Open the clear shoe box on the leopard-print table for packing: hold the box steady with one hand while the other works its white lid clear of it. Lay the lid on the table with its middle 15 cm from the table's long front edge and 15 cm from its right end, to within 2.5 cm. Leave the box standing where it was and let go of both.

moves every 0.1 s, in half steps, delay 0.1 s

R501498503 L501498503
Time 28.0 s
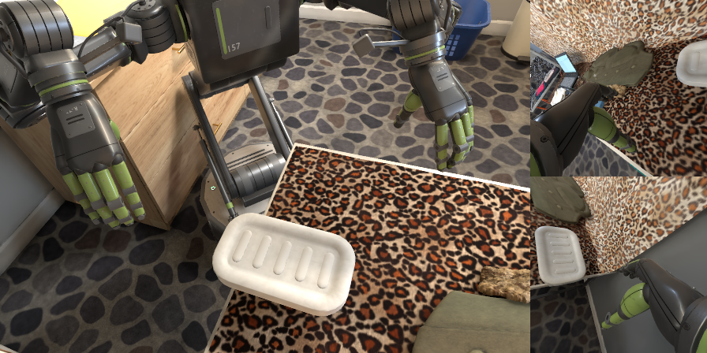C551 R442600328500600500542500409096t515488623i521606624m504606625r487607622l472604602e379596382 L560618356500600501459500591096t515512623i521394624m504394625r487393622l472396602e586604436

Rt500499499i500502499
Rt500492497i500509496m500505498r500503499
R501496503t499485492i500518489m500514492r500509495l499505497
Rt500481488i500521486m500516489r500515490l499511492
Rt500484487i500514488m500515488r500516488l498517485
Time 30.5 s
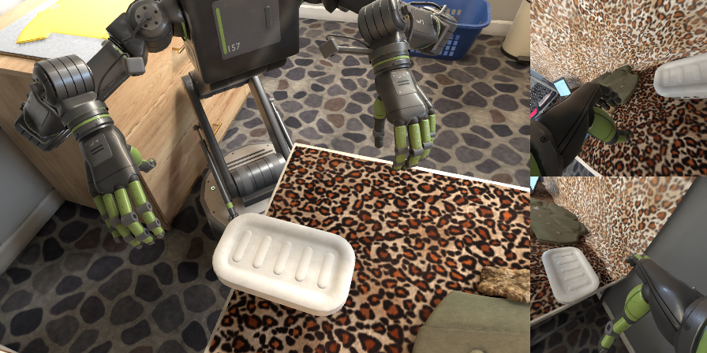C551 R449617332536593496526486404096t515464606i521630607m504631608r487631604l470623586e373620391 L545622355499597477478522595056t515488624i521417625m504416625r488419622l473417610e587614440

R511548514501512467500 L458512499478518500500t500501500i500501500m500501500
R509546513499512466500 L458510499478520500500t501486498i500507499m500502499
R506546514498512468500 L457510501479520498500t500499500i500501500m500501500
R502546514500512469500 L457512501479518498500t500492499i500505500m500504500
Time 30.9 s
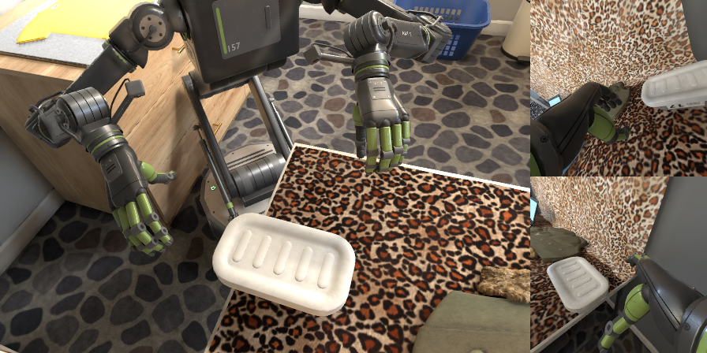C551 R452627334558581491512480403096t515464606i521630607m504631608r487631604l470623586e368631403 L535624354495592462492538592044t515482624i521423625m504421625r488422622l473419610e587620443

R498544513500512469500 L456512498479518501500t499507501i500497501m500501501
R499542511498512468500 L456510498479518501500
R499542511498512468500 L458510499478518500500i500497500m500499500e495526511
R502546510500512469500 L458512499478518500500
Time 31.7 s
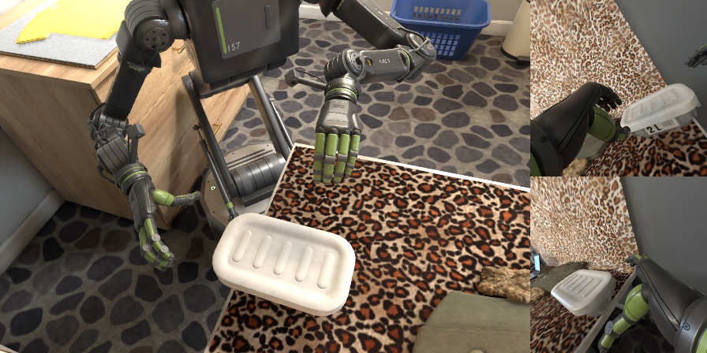C551 R453647337586544475483480404096t515464606i521630607m504631608r487631604l470623586e381661433 L515629351481575437516566574046t515484625i521422625m504422625r488422622l473419610e583634447

R529552492499506484500 L474506498487512500500
R521536495500504491500 L483504498490508502500
R513520497500502496500 L491502500
R507506499499502497500 L496500503497502501500
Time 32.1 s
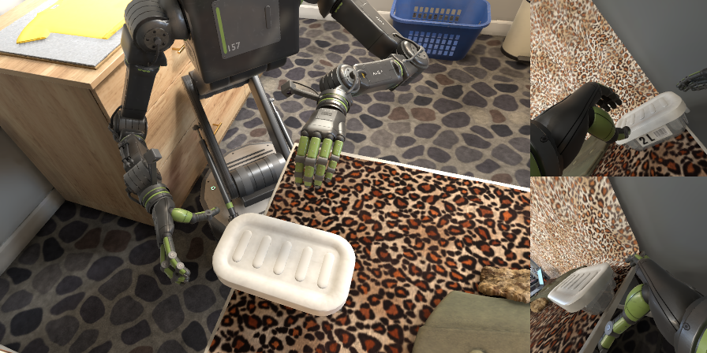C551 R458659335590532471475482405096t515464606i521630607m504631608r487631604l470623586e390667438 L508631351475569432523573565046t515484625i521422625m504422625r488422622l473419610e581639448

R502500501 L501498503498500499500
R501498503500500500500
hold
hold
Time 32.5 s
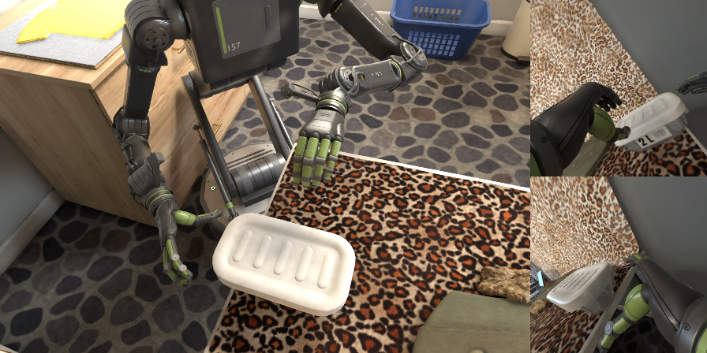C551 R459660335590530470474482405096t515464606i521630607m504631608r487631604l470623586e391668439 L508631351475568431523573564046t515484625i521422625m504422625r488422622l473419610e580639448

hold
R502496501 L502496501
R501494503
hold
L503498504
hold
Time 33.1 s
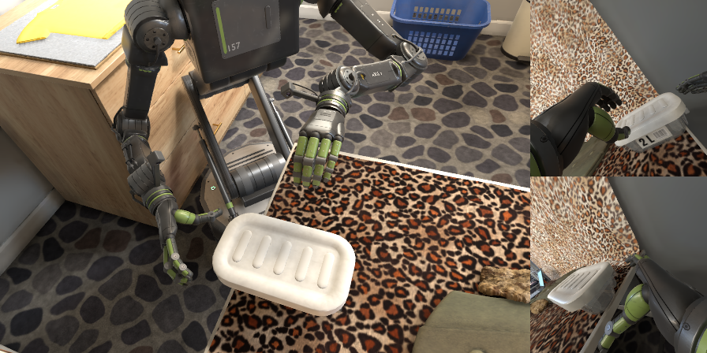C551 R459659335590530470474482405096t515464606i521630607m504631608r487631604l470623586e391668439 L508631351475568431523573564046t515484625i521422625m504422625r488422622l473419610e580639448

hold
R509500495
R522502491500502500500
R538502486 L500498500
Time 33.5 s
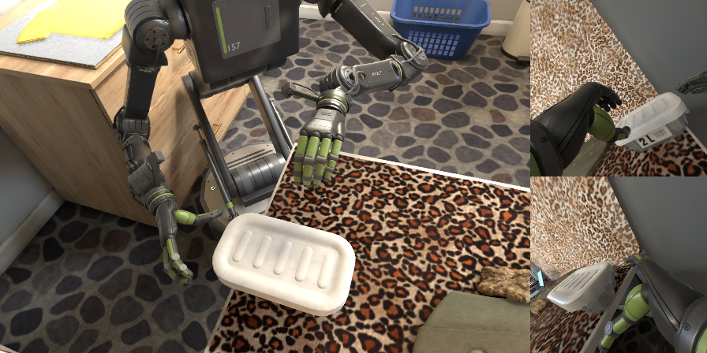C551 R460659335590530470474482405096t515464606i521630607m504631608r487631604l470623586e392668439 L508631351475568431523573564046t515484625i521422625m504422625r488422622l473419610e581639448

R550504480500502500500
R550504480
R541504485t500501501i500498501m500498501r500499501l501500500
R528502489t500508508i500489509m500488509r500489509l502495506
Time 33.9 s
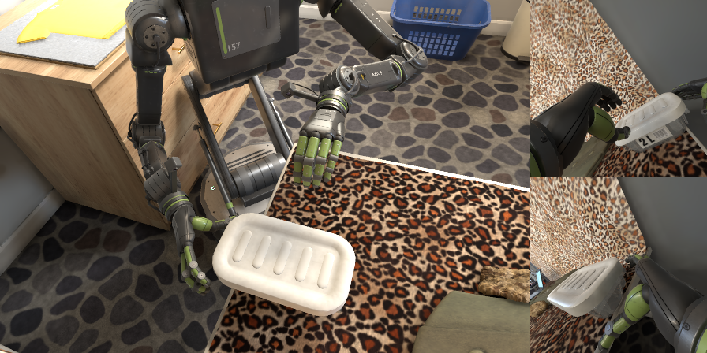C551 R469661331590530469473482405096t515464606i521630607m504631608r487631604l470623586e403673435 L508631351475568431523573564046t515484625i521422625m504422625r488422622l473419610e580639448

R519500494i500499501m500499500r500494505l501497503
R510498498t500504503i500498501m500500499r500495504l501497503
Rt500502501i500495504m500496504r500496503l501497503
Ri500496504m500497504
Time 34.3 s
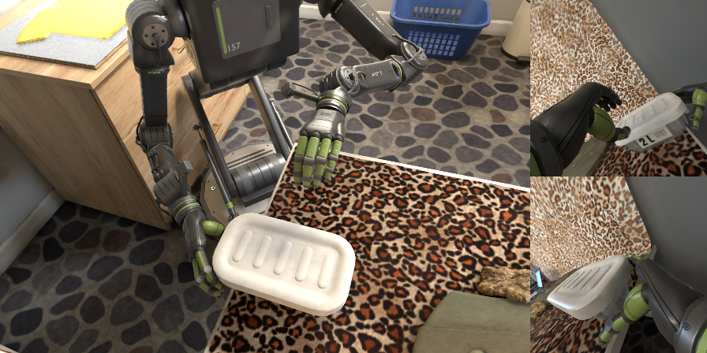C551 R474662329590530469473483405096t515471613i521625611m504627611r487624610l471619590e408674433 L508631351475568431523573564046t515484625i521422625m504422625r488422622l473419610e580639448

Rt500505504i500490507m500491508r500490507l500491508
Rt500509506i500501498m500487508r500489508l500489509
R502498501t500509505i500503497m500487508r500488507l500489508
Rt500507504m500487506r500487504l501489507
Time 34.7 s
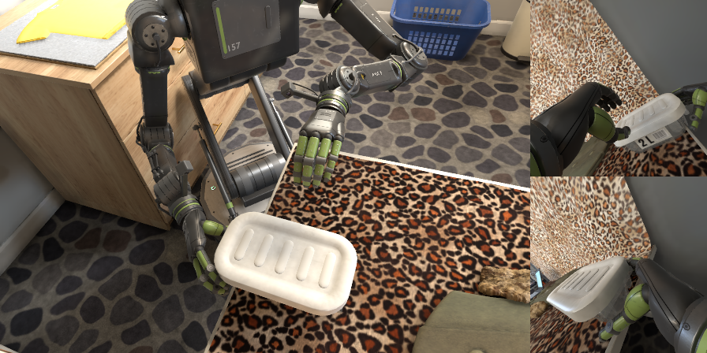C551 R474661329590530468473483405096t515476616i521618616m504617620r487614618l472610598e408674433 L508631351475568431523573564046t515484625i521422625m504422625r488422622l473419610e580639448

Rt500506503m500488503r500487501l500490506
Rt500506503m500488501r500488500l500493504
Rt500508504m500488500r500495500l500497501
Rt500499499m500495500r500496500l500497501
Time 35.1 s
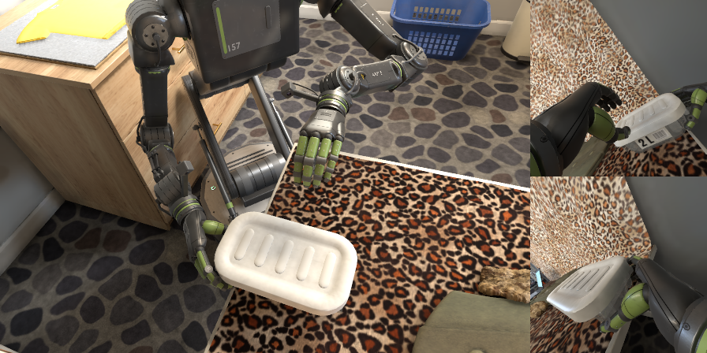C551 R474661329590530469473483405096t515484621i521623612m504600625r488597621l472597606e408674433 L508631351475568431523573564046t515484625i521422625m504422625r488422622l473419610e581639448

Rt500501500i500499501m500499500r500509500l500506497
Rt500505501i500497502l499509496
Rt500514505i500493505m500495500r500505500l499506497
Rt500510503i500495503m500496500
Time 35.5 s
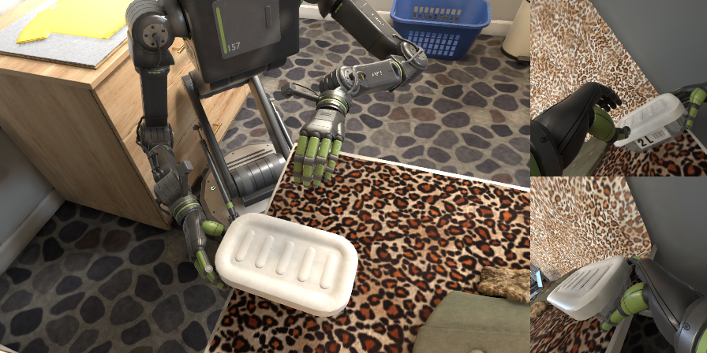C551 R474661329590530469473483405096t515486622i521622613m504595625r487602622l472600605e408674433 L508631351475568431523573564046t515484625i521422625m504422625r488422622l473419610e581639448

Rt500508503i500495503m500494500r500497500l500499501
hold
Rt500508502i500495503
R501498503t500510503
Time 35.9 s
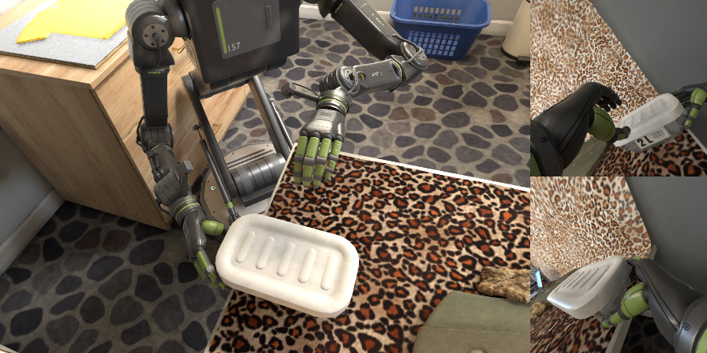C551 R474661329590530468473483405096t515489623i521619616m504593625r488601622l472600605e408674433 L508631351475568431523573564046t515484625i521422625m504422625r488422622l473419610e581639448

Rt500512503m501495500
L500502500
L496518489
L494538477500502500500
L490554466
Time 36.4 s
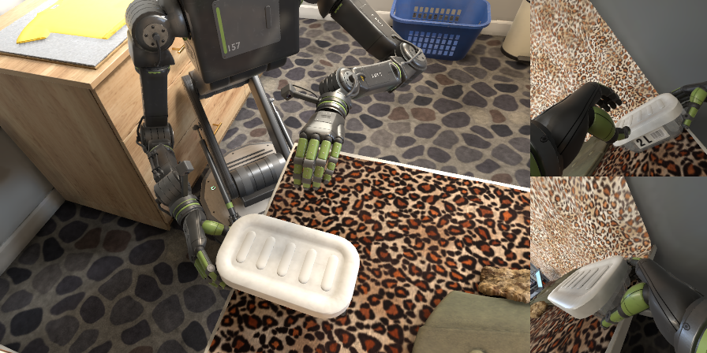C551 R474661329590530469473483405096t515490624i521619616m504593625r488600622l472599605e408674433 L508633349475568431523573564046t515484625i521422625m504422625r488422622l473419610e580640448

L487562458500502500500
R501498503500500500500 L486558460500502500500
L487546467
L490532475
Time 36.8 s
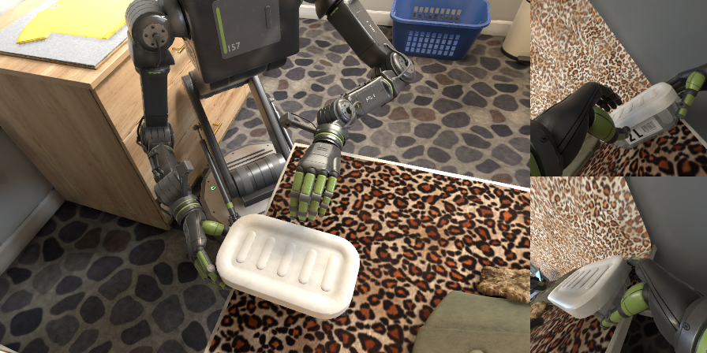C551 R474661329590530468473483405096t515490624i521619616m504594625r488600622l472599605e409674433 L505646341474568432525573564046t515484625i521422625m504422625r488422622l473419610e573645445

Rt499510502m500494500 L494520481
L496510489
L497504496
L500502500
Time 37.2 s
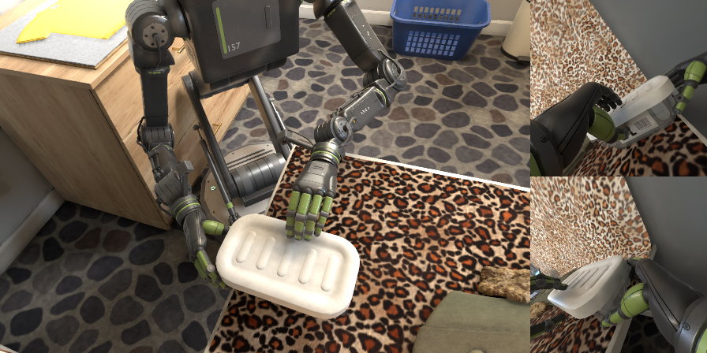C551 R474662329590530468472483405096t515490624i521619616m504593625r488600622l472599605e409674433 L503651336474568432525573564046t515484625i521422625m504422625r488422622l473419610e568647444

hold
hold
Lt500494500i500505500m500505500r500505500l500503500
hold
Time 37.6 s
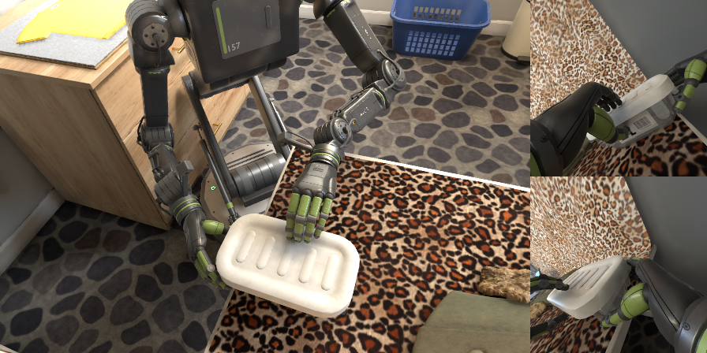C551 R474662329590530468472483405096t515490624i521619616m504593625r488600622l472599605e409674433 L503652336474568432525573564046t515484625i521423625m504423625r488422622l473420610e568648444

Lt500494500i500505500m500505500r500505500
Lt500495500i500505500m500505500r500505500l500503500
Lt500496500i500505500m500504500r500505500
Lt500496500i500505500m500505500r500505500l500503500
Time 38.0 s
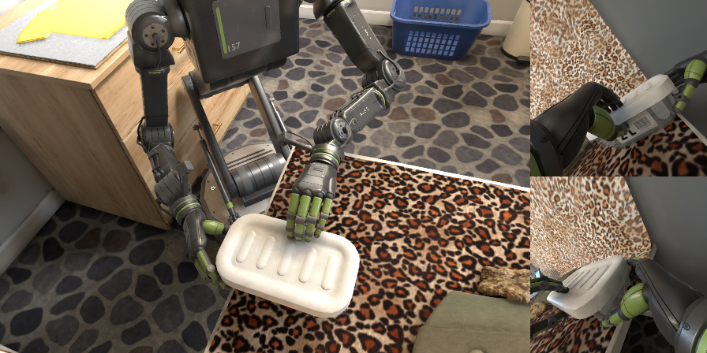C551 R474662329590530468473483405096t515490624i521619616m504593625r488600622l472599605e409674433 L503652336474568432525573564032t515477625i521430625m504430625r488429622l472424610e568648444

Lt500495500i500502500m500499500r500505500l500503500
Lt500496499m500501500r500505500l500509500
Lt501489497i500505499m500503499r500502499
Lt502482495i500509498m500505499r500504499
Rt498510502i500497501 Lt502482494i500509497m500505498
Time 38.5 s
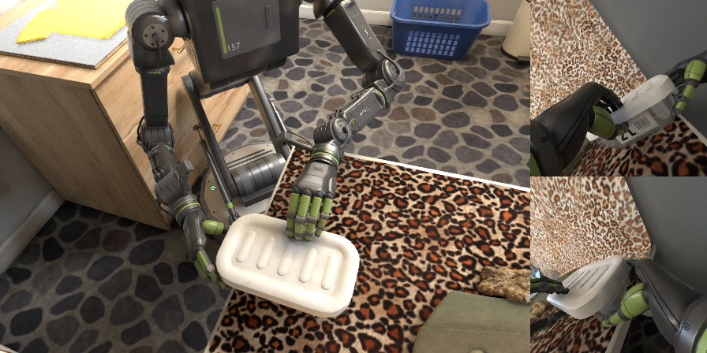C551 R474662329590530468473483405096t515490624i521619616m504593625r488600622l472599605e409674433 L503652336474568432525573563028t515475625i521432626m504430625r487432622l472432610e568648444

Lt501481494i500510497m500506498r500503499l500502499
L502498501502500501500t501481495r500504499
R500496500 Li499509498l500501500
Lr501503499
Lt501487497i500506499m500504499r500502499
Lt500496499i500502500m500501500r500501500
Lt500501500i500499500m500499500r500499500l500499499
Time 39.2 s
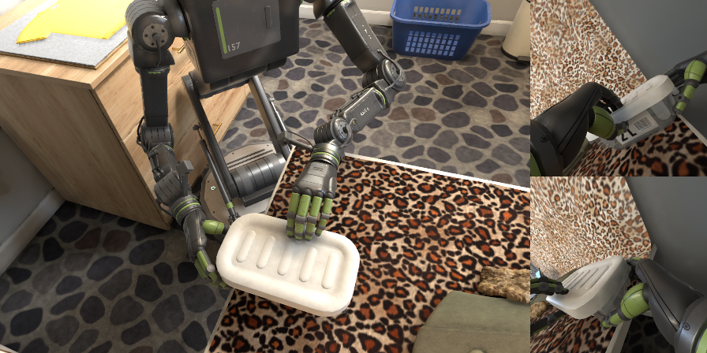C551 R474661329590530469473483405096t514490624i521618616m504593625r488600622l472599605e409674433 L503652336473568432525573563027t515474624i521432625m504430625r487432622l472435609e568648444

Lt500503500i500497500m500497500r500497500l500496499
Lt500503500m500496500l500496500
Lm500499500
R501498503 Lr500499500
hold
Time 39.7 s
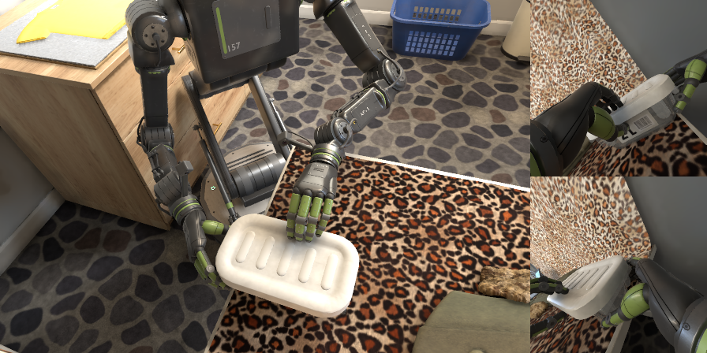C551 R474661329590530468472483405096t514490624i521618616m504593625r488600622l472599605e409674433 L503652336474568432525573564034t515478624i521429625m504428625r487429622l472431609e568648443

Lt500501500i500499500r500498500l500494500
hold
Lt500494500i500505500m500504500r500506500l500505500
Lt500494500i500505500r500506500l500505500
Li500505500m500504500r500506500l500505500
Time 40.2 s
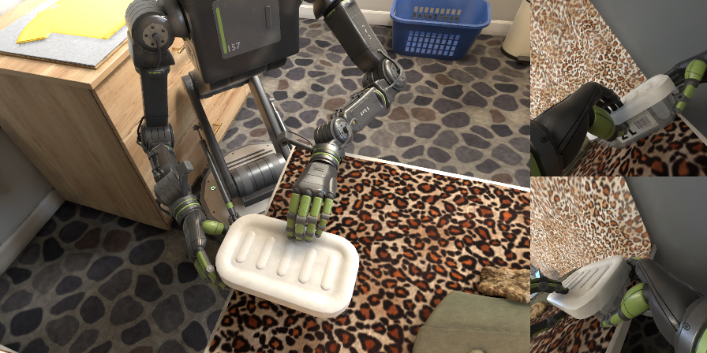C551 R474661329590530468472483405096t514491624i521618616m504593625r488600622l472599605e409674433 L503652336474568432525573564030t515476625i521431626m504430625r487431622l472430609e568647443

Lt500496499i500502499m500501500r500501499l500503500
Lt501488497i500505498m500502499r500503499
Lt502481495i499508498m500503499
Lt502481495i499509498m500504499
Lt501481495i499510498m500505499r501503499
hold
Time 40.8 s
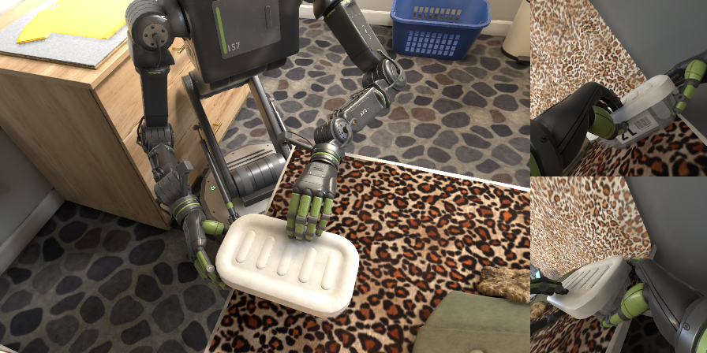C551 R474661329590530469473483405096t514491624i521618616m504593625r488600622l472599605e409674433 L503652336474568432525573564027t515474624i521433625m504431625r487432622l472435609e568648444

Rt500509502i501498501
hold
L502496501503500499500
L500488500510500498500
L501478498515500496500e527444469
L499470497520500492500e528426461
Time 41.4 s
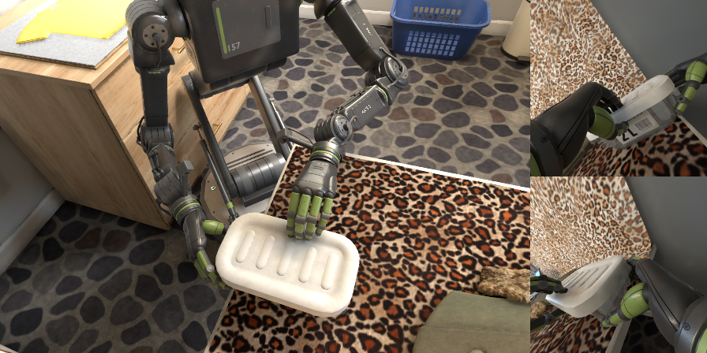C551 R474661329590530469473483405096t515490624i521618616m504593625r488600622l472599605e409674433 L503650336474571435525570566027t515474625i521433625m504431625r488432622l472435609e569645442

L498468495522500491500
L496468494521502493500
L496472494516500495500
Rt499510502i500497502m500493500r500499500l500501500 L497482496500500500500
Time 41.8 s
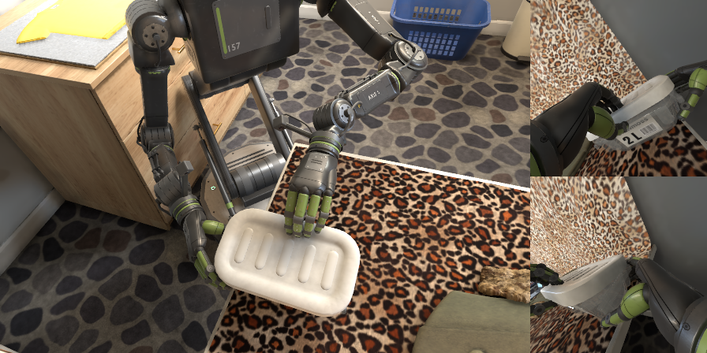C551 R474661329590530469473483405096t515491624i522618616m504593625r488600622l472599605e409674433 L503644334478581446530558576026t515473624i521433625m504431625r488432622l472435609e574630434

L498492499483500507500
L501496498474500512500
L501498498471500513500
L501500498470500512500i500511497m500506498l500502500
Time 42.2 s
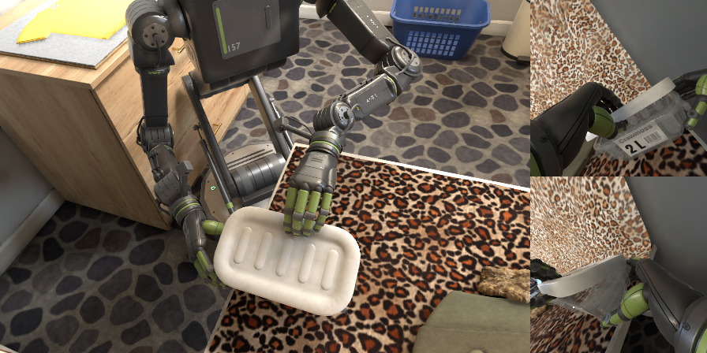C551 R474661329590530469473483405096t515491624i521617617m504593626r488600622l472599605e409674433 L502642333474573436526569568021t515469624i521434625m504433625r488432621l472435609e572634435

L499498497470498512500
L501498498472498511500
L501498498472500511500i500509498m500504499r500503500
L501496498473500509500
